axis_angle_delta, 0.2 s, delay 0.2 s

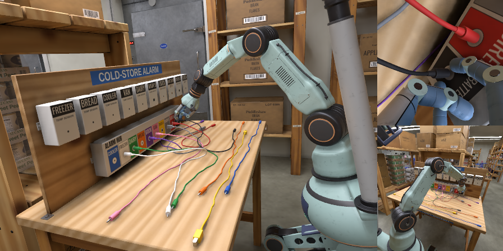R 616 -243 72, 56 -1 -83, 83 -1 56, 34, tips 0 28 102, 20 11 146, -20 11 146. Base. Camera 103 909 371, 37 -89 -26, -93 -36 -8

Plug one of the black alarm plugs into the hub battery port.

position: -2.0 0.0 -0.4; rotation: 0.15 -0.57 0.81 1.9; gripper: 3.3; thumb: 0.0 0.0 0.1; index: 0.0 0.1 0.0; middle: 0.0 -0.1 0.0
base: 0.0 0.0 0.0
